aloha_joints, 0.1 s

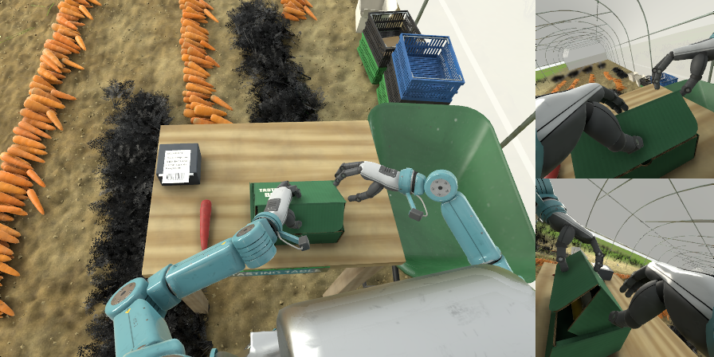R joints 28 37 -22 103 88 -56 -22, 475 -124 167, 1 57 -82, 63 63 45, 41, tips 15 19 124, 21 75 125, 4 75 125. L joints 36 29 -56 131 10 -75 78, 423 10 169, 17 -50 -85, -98 1 -20, 60, tips 16 -12 124, 21 -84 126, 4 -90 125. Torso joints 380. Base. Camera 76 132 929, 50 -6 -86, -6 -100 4
[0.632, 0.504, -0.970, 2.287, 0.178, -1.314, 1.359, 0.63, 0.016, -0.012, 0.124, 0.021, -0.084, 0.126, 0.004, -0.090, 0.125, 0.485, 0.653, -0.389, 1.803, 1.541, -0.971, -0.385, 0.43, 0.015, 0.019, 0.124, 0.021, 0.075, 0.125, 0.004, 0.075, 0.125, 0.380, 0.000, 0.000, 0.000]

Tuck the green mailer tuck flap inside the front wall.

[0.545, 0.529, -1.010, 2.291, -0.040, -1.183, 1.371, 0.54, 0.015, -0.017, 0.124, 0.021, -0.080, 0.126, 0.004, -0.086, 0.125, 0.490, 0.662, -0.377, 1.789, 1.563, -0.983, -0.400, 0.43, 0.015, 0.018, 0.124, 0.021, 0.075, 0.125, 0.004, 0.075, 0.126, 0.380, 0.000, 0.000, 0.000]
